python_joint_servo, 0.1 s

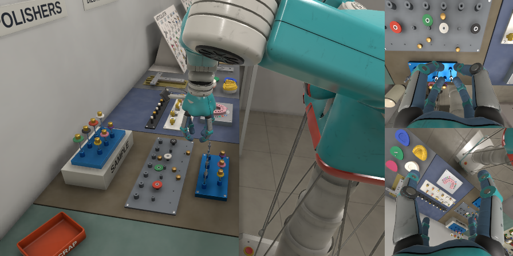R joints 113 73 -75 115 123 -97 -21, 354 -224 1182, 0 0 -100, 0 100 0, 126, tips 0 -73 123, 72 0 123, 0 72 123, -72 0 123. L joints 105 44 -104 108 -77 62 40, 413 120 949, 1 0 -100, 79 -61 1, 28, tips 0 21 123, 21 0 123, 0 -20 123, -21 0 123. Torso joints 454. Camera 293 676 1341, 20 -81 -55, -96 -26 4
right.servo_j([1.965, 1.267, -1.314, 2.010, 2.151, -1.692, -0.367])
right.gripper.move(0.126)
right.move_thumb(0.000, -0.073, 0.123)
right.move_index(0.072, 0.000, 0.123)
right.move_middle(0.000, 0.072, 0.123)
right.move_ring(-0.072, 0.000, 0.123)
left.servo_j([1.837, 0.774, -1.815, 1.890, -1.345, 1.085, 0.699])
left.gripper.move(0.028)
left.move_thumb(0.000, 0.021, 0.123)
left.move_index(0.021, 0.000, 0.123)
left.move_middle(0.000, -0.020, 0.123)
left.move_ring(-0.021, 0.000, 0.123)
torso.move(0.454)

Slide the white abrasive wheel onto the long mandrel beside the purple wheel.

right.servo_j([1.964, 1.268, -1.314, 2.010, 2.151, -1.692, -0.368])
left.servo_j([1.788, 0.757, -1.805, 1.713, -1.310, 1.120, 0.562])
left.gripper.move(0.030)
left.move_thumb(0.000, 0.022, 0.123)
left.move_index(0.022, 0.000, 0.123)
left.move_middle(0.000, -0.021, 0.123)
left.move_ring(-0.022, 0.000, 0.123)
